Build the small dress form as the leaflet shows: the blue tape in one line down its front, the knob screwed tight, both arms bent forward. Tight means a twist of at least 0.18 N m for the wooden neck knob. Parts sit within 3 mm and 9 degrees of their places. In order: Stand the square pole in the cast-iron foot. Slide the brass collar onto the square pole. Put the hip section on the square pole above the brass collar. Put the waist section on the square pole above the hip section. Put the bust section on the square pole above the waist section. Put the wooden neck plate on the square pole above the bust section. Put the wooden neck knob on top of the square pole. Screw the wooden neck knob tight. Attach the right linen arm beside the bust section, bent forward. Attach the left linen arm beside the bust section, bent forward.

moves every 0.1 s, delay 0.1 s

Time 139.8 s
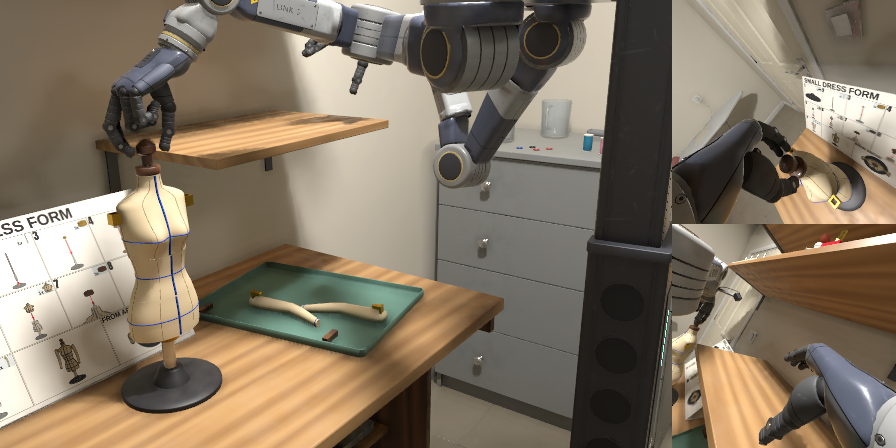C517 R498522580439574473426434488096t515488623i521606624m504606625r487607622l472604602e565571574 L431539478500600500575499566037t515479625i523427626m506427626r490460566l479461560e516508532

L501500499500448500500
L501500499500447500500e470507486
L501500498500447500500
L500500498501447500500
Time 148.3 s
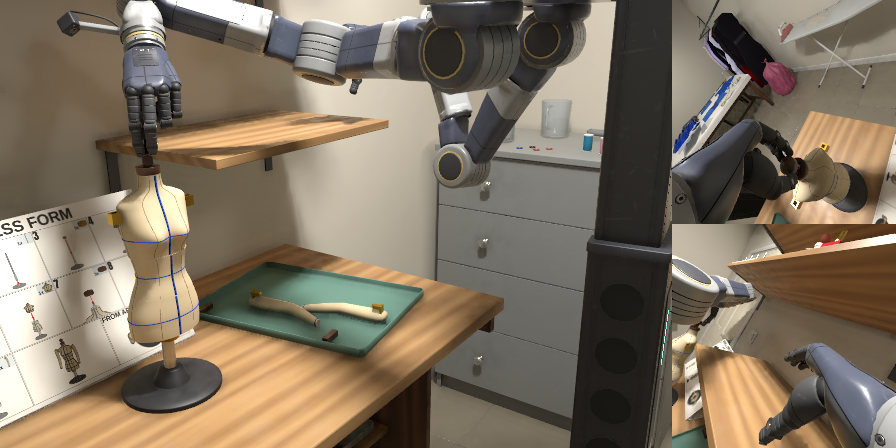C517 R498522580439574473426434488096t515488623i521606624m504606625r487607622l472604602e565571574 L431539478500600500470500595022t515474625i524437626m506436625r490460566l479461559e496511520

Lt501487497i499506498m500504498l501500497
Li498507498r500500497
Lr500500497l500500498
Lt502488497m500505498r500500497l500500498
Lt502487497i499508498r500500497l500500498
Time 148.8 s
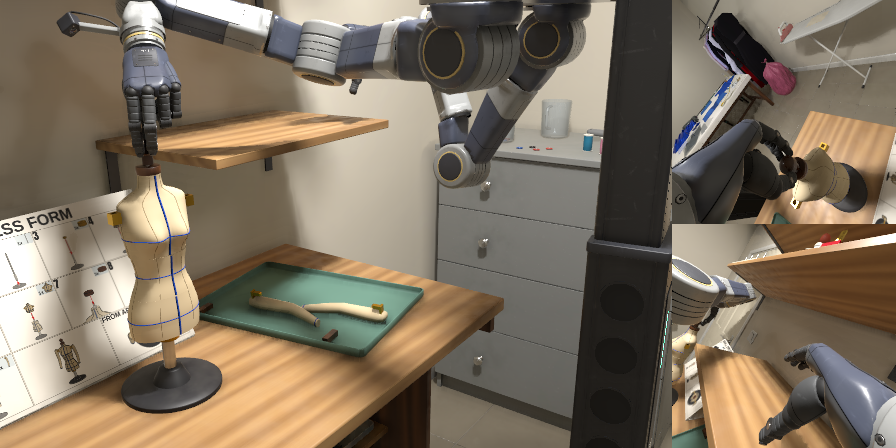C517 R498522580439574473426434488096t515488623i521606624m504606625r487607622l472604602e565571574 L431539478500600500470500595021t515472624i524437626m507436625r490460562l479460556e496511520

Lr500500497l500499498
Ll500499498
Lt502486496r500499498l500499498
Lr500499498l500499498
L501500499500510500500m499506498e509500506
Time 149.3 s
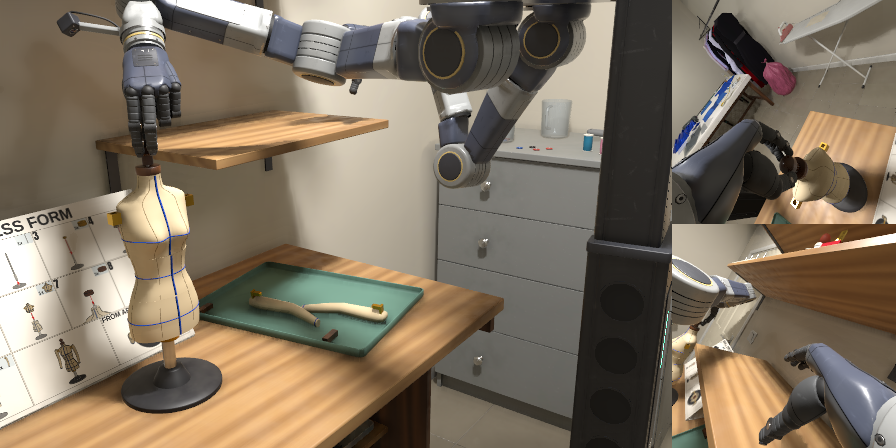C517 R498522580439574473426434488096t515488623i521606624m504606625r487607622l472604602e565571574 L431539478500600500470500595020t515472624i524437626m507436625r490460558l479459553e496511520

L501500499500531500500i498509497r499499499
L502499500501547500500t501485496l500499499
L502499500500553500500i498510497m500506498r499499499e537504520
L502499500499553501500r500498499
